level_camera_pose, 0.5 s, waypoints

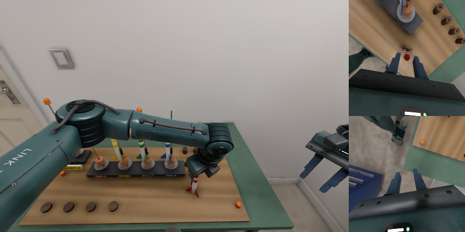R 367 349 204, -21 97 -13, -51 0 86, 33. L 77 438 286, -13 97 21, 85 0 52, 34. Base. Head 0 35. Camera 580, 0 57 82, 100 0 0
R592587301479597487449500586033 L519609321487597521585500552034 B500500500 E500500

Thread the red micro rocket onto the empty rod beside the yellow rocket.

L519617321487597521586500551034
